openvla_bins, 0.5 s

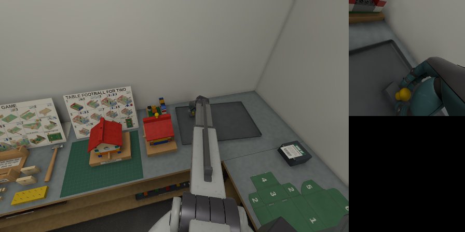R 146 -28 1226, 14 64 75, -37 -67 64, 32, tips 15 24 122, 24 70 123, 7 71 123, -9 31 78, -19 32 70. Base. Head -36 46. Camera 912, 0 -69 -72

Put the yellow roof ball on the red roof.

128 133 133 128 128 128 42 128 133 128 128 126 128 128 122 128 128 128 128 128 128 128 128 128 128 128 128
